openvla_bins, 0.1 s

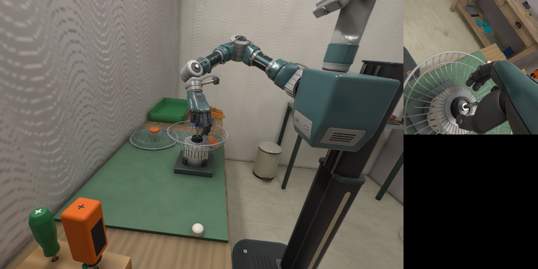R -2 -22 734, -8 90 42, 39 42 -82, 51, tips 15 14 124, 24 80 125, 6 80 125, -10 40 66, -22 39 59. Base. Camera 464, 8 -91 -42

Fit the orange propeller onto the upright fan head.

129 121 127 129 116 123 137 128 128 128 128 128 128 128 128 128 128 128 128 128 128 128 128 128 128
